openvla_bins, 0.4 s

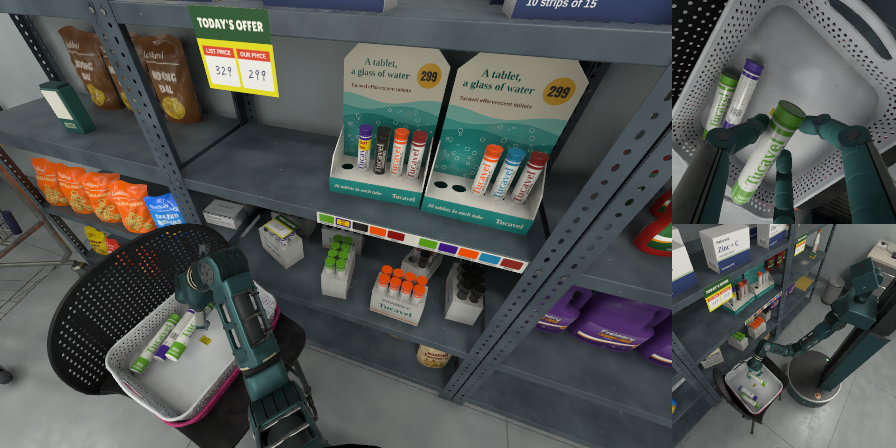R -309 206 703, -19 66 72, 92 38 -10, 38, tips 0 -26 158, 22 13 153, -26 15 155. Base. Head 9 43. Camera 851, 0 -74 -68

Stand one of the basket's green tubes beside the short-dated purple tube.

141 84 124 168 130 137 40 128 128 128 128 128 128 128 128 128 128 128 128 128 128
